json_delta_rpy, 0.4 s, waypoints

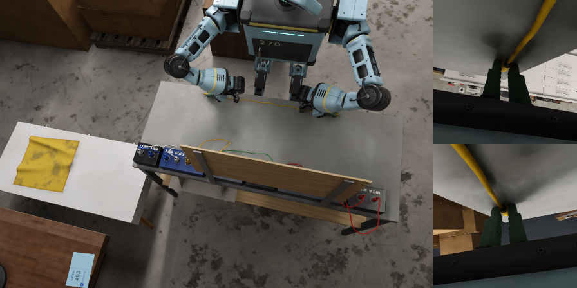R 265 -331 15, -2 -77 -64, 100 -1 -1, 11. L 268 299 15, 0 76 -65, -100 0 1, 12. Base. Camera 1023 59 1441, -32 -19 -93, -23 97 -11

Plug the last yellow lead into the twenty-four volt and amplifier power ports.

{"right": {"position": {"x": -0.8, "y": 0.8, "z": 2.7}, "rotation": {"roll": 1.0, "pitch": -0.4, "yaw": -0.5}, "grip": 0.00}, "left": {"position": {"x": -2.9, "y": -0.8, "z": 1.7}, "rotation": {"roll": -1.2, "pitch": 0.1, "yaw": 0.8}, "grip": 0.00}, "base": {"forward": -0.2, "left": 0.1, "turn_left": 0.0}}
